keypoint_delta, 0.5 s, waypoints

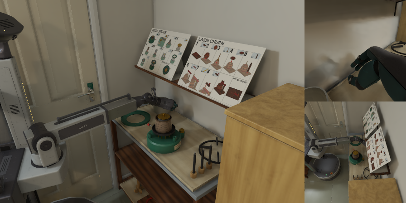R 129 731 1448, 41 65 63, 89 -15 -42, 21, tips 15 29 122, 24 66 123, 6 65 123, -9 31 78, -18 32 70. Base. Camera 845, -1 43 90, 100 3 0

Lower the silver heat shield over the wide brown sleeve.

R485462584486517486478523490t500500500i499500500m500500500r500500500l501500500 B500500500
